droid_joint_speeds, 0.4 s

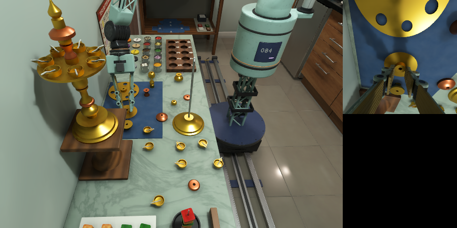R joints 72 63 95 65 32 -138, 446 -755 39, 49 6 -87, -10 99 0, 29. Torso joints 274. Camera 1197 -565 726, -71 2 -70, 3 100 1

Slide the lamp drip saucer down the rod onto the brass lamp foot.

[-0.01, -0.09, 0.05, -0.07, 0.02, 0.04, 1.00, 0.000]
